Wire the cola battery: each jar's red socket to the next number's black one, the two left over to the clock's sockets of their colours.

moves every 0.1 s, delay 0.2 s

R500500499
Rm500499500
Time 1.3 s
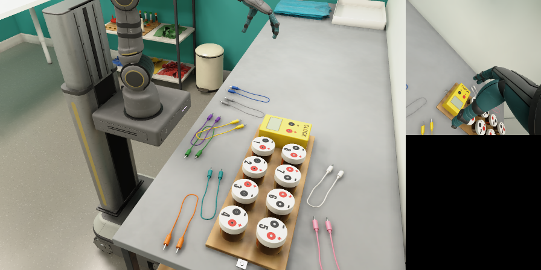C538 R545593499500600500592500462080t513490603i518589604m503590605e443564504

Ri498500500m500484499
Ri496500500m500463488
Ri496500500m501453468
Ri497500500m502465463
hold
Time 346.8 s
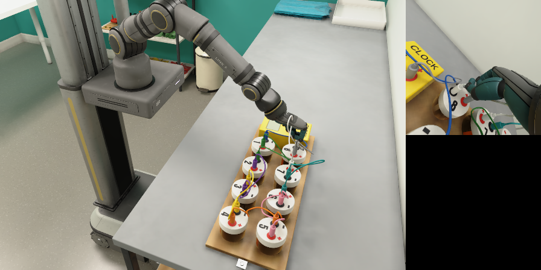C538 R568652432513599495591486462000t529555586i517535555m504533554e477569474

R500526498
R501528498
R502524500
R502520502
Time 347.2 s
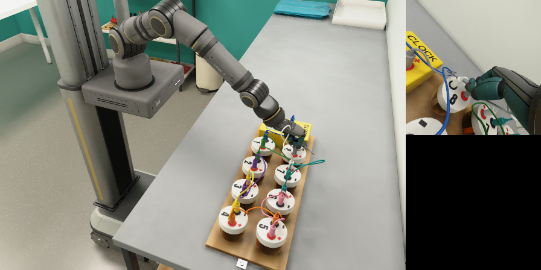C538 R567657430513599494591485462000t529555586i517535554m505534553e477572471

R499519504i500500501m499501501
R497518504
R495518502
R497514499i500500502m500500501
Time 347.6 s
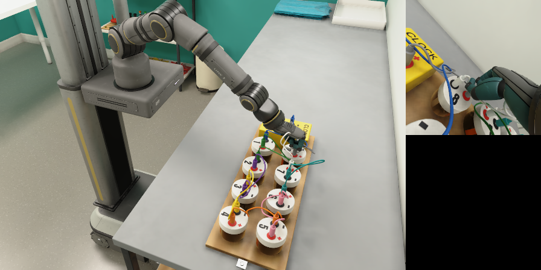C538 R568658430515599494591483462000t529555586i517535552m504534553e478574470

R499512498
R501510498i500499502
R501496499t499499500
R498480498i500499503m500499500
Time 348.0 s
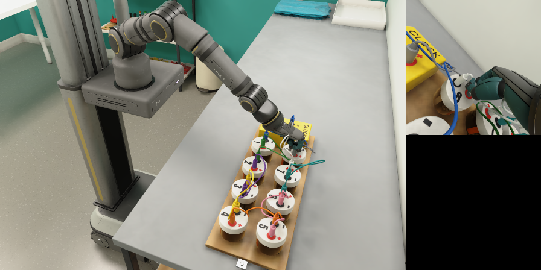C538 R567659430515599494591484462000t529555585i517536552m504534554e478574470

R494473487
R489470475
R485479464i500501500
R484489459t500501500i500500499
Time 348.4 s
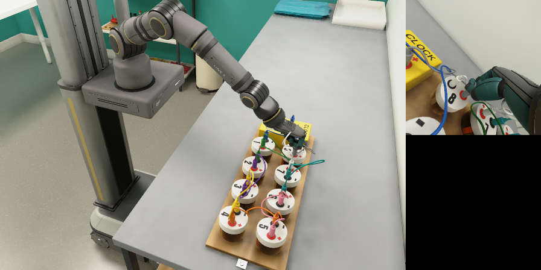C538 R567655428513599495591486462000t529554586i517535554m504534554e477572471

R487500466i500500499
R490507475
R494516487
R498522494
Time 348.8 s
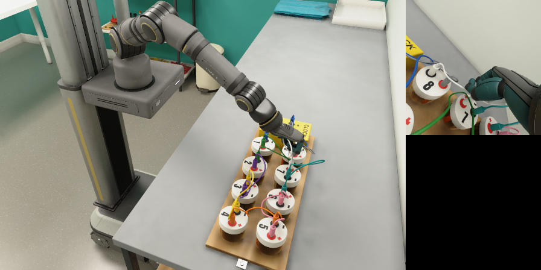C538 R562651417513599495591486462000t529554586i517535554m504533554e472573466

R500527497
R501528498
R502523501m500501501
R502519503
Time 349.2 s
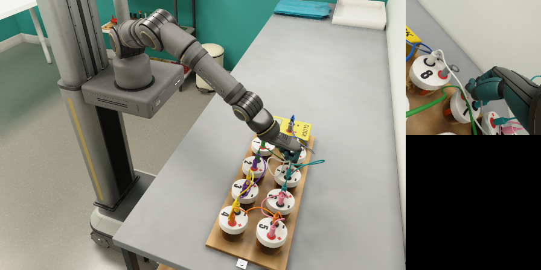C538 R561657415513599495591486462000t529554586i517535554m504533553e472577463

R501516504
R498514505m501500501
R497514503i500500502
R497513499
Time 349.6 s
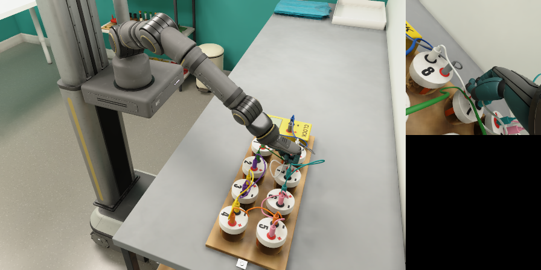C538 R561659415515599494591484462000t529554586i517535552m504534553e472580462

R499513498
R502509497
R501495499i500499502m499500501
R500480500
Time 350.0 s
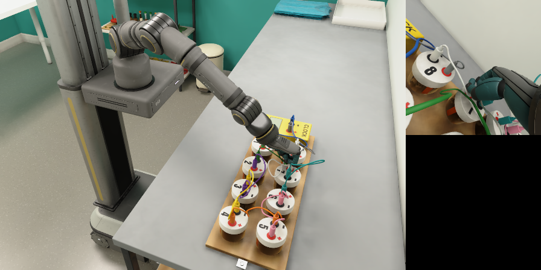C538 R561660415515599494591484462000t529555586i517536552m505534553e472580462

R499472501
R500470501
R499479501
R500489500i500501500
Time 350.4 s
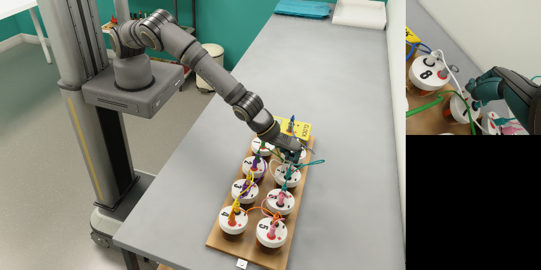C538 R561655415513599495591486462000t529555586i517535554m504534554e471577463

hold
Rm500500499
hold
hold
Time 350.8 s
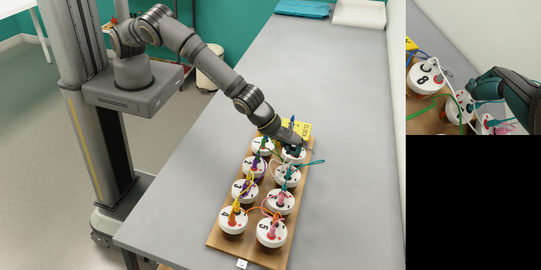C538 R561651415513599495592486462000t529555586i517536553m504534554e471575464

R494500486
R489500474
R488504471
R491508479
R496516490
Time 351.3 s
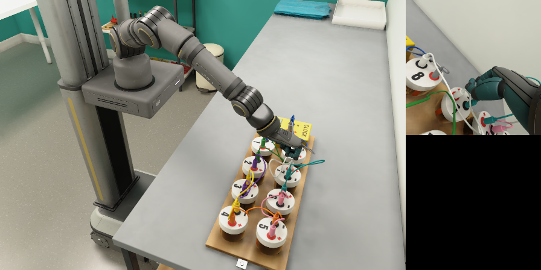C538 R559651411513599495592486462000t529555586i517536553m504534553e470576463

R498522496
R500527498
R501528499m500500501
R502524501
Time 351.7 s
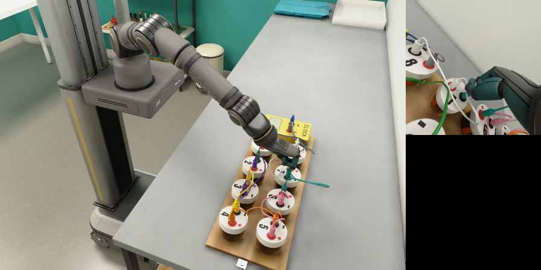C538 R558655407513599494591486462000t529555586i517536553m504534553e469580460

R502518503
R500514505i500499501
R498514506i500499501
R497514503
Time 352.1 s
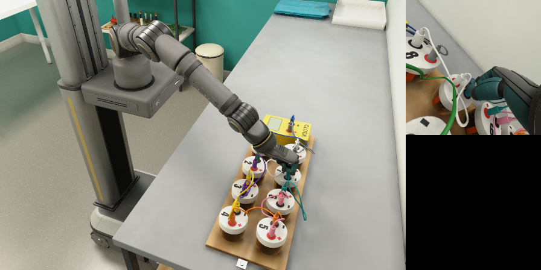C538 R558659406515599494591484462000t529555586i517536552m504534554e470584459

R496513500
R499512498i500499502
R501508497m500499499
R501494499
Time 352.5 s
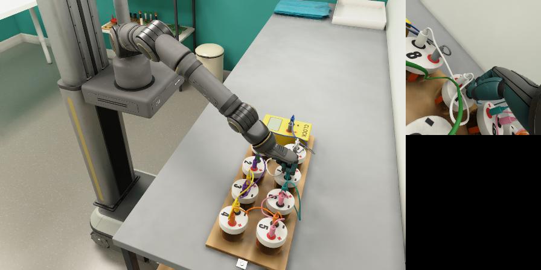C538 R558660407514599494591485462000t529555586i517535552m504535554e469583459

R498478498m500498499
R494471488
R489469475
R485479464
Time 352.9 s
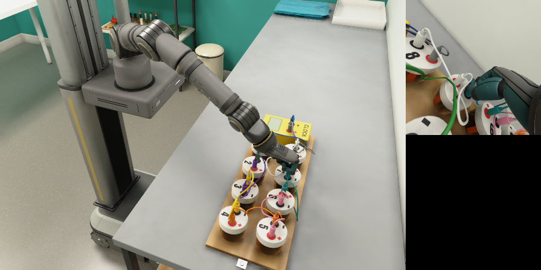C538 R558658406513599494592486462000t529554586i517535554m505533554e470583459

R483490459m500501500
R486500466i500501500
R490507476
R495515487
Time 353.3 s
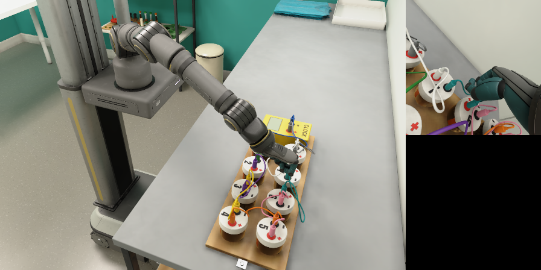C538 R553651397513599495592486462000t529554586i517535554m505533553e467584457

R498522494
R500527497
R501528499m500500501
R502523501
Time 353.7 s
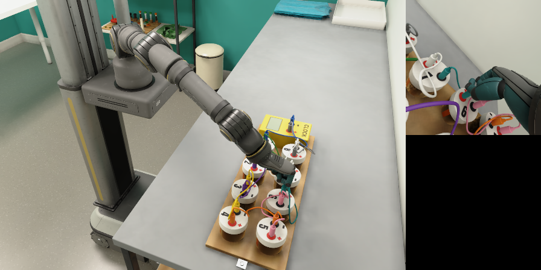C538 R551655392513599495591486462000t529555586i517536553m505534553e467590455

R502518503
R500514504i500499500
R498514505i500499501
R496513502
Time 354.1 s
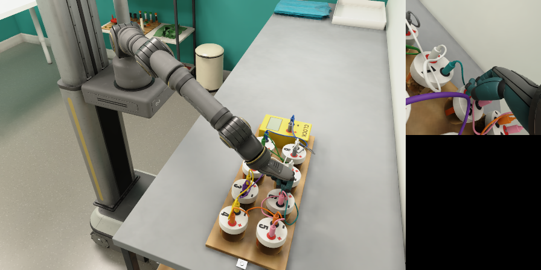C538 R552659392514599494591484462000t529555586i517536552m505534554e468594455

R496512499
R499511498
R501509498
R501494499i500499501m500499499
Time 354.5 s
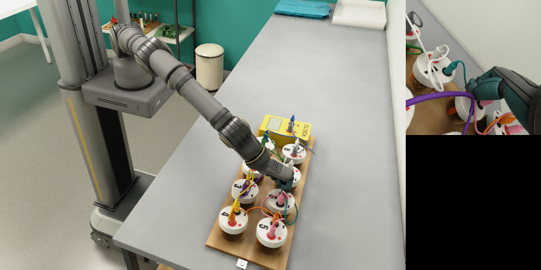C538 R552660392514599494591485462000t529555586i517536553m505534554e468593455

R499479500i500499502
R499471501
R499470501
R499479502i500501500
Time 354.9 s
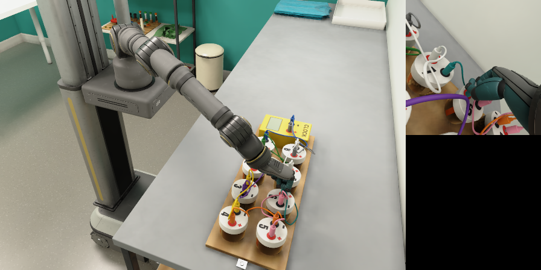C538 R552657392513599494591486462000t529555586i517535554m505534554e468593455

hold
hold
hold
hold
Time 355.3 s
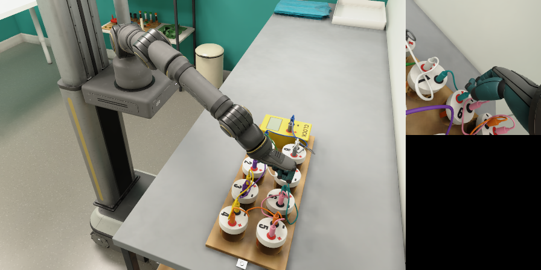C538 R551651392513599495591486462000t529555586i517536553m505533553e467588456

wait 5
R500495501
R500489501
R500476500
R500465500
R500455500
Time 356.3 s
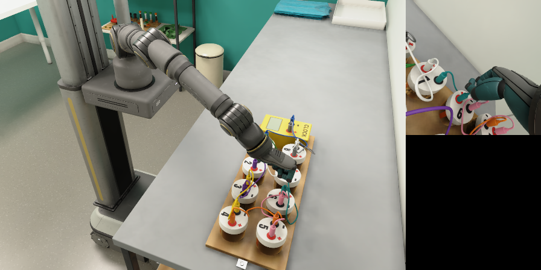C538 R551650392513599495592486462000t529555586i517536553m505533553e467587456

R500449500
R500451500
R500458500
R500471500
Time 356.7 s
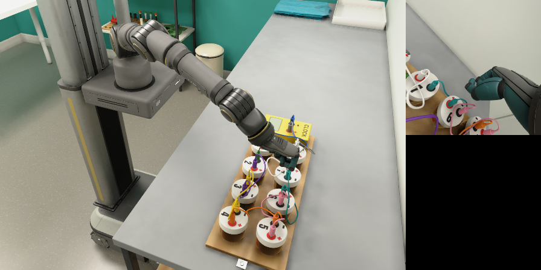C538 R551638392513599494591486462000t529555586i517536553m505533553e467582458

hold
hold
hold
hold
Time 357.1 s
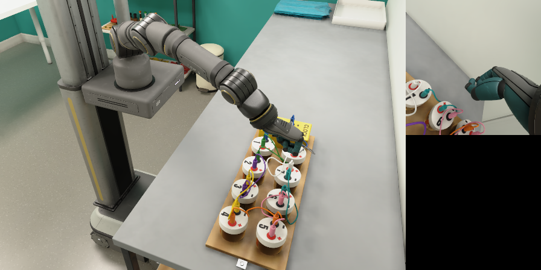C538 R551628392513599495591486462000t529555586i517536553m505533553e467579459

hold
B501496500
B504485500
B509469499
B513454499
